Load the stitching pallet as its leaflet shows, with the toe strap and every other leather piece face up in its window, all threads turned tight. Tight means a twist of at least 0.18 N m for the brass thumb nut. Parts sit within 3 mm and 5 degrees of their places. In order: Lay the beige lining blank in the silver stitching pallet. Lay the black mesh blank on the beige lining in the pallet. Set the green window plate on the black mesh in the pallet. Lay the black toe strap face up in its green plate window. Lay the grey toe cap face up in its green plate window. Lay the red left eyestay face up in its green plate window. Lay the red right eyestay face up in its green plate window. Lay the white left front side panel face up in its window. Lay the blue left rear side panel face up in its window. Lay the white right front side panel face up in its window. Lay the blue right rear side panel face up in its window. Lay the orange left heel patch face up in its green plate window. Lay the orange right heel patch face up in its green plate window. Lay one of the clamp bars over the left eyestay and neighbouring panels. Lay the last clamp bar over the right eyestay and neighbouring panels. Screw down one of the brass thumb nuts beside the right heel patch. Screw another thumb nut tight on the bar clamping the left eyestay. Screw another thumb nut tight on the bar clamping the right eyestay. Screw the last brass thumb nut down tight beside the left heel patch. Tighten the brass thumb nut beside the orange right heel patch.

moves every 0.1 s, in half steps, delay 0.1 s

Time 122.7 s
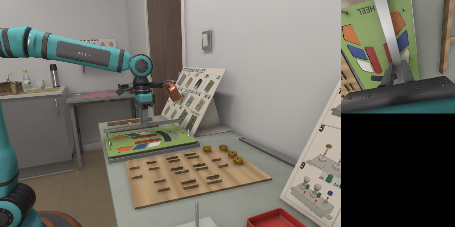C514 R471564459500600500465500594022

R502506499
R499508498
R497512500
R497514500
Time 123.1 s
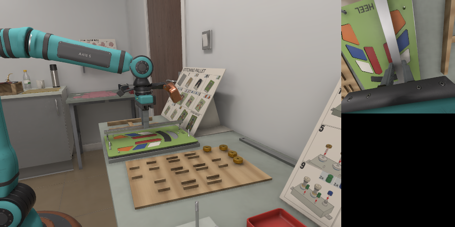C514 R472565459500600500466500594022

R497518500
R497522500
R497522500
R498520501
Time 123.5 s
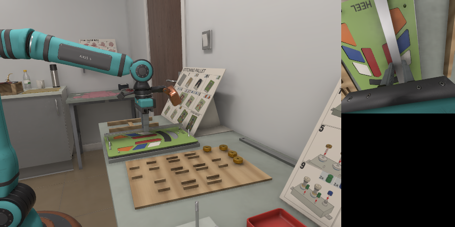C514 R471569459500600500466500594022

R498516501
R498510501
R497504500
hold
